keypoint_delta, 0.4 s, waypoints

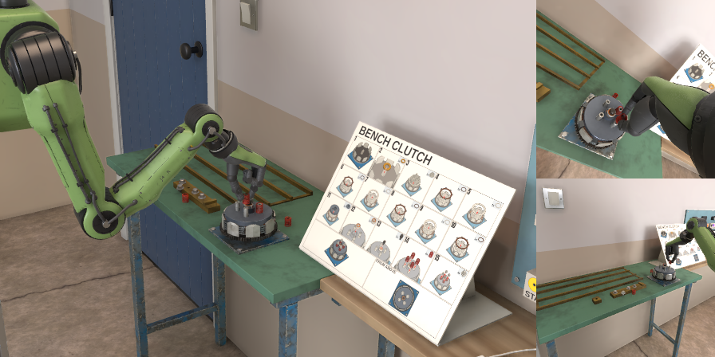R -45 725 1594, 2 100 0, 86 -2 51, 4, tips 15 33 124, 16 59 125, 7 45 62, -10 43 55. Base. Camera 844, 0 40 92, 100 -1 0

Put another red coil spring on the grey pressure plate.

R500506500504500502496500498t502510498i502490497m500500500r500498502 B500500500
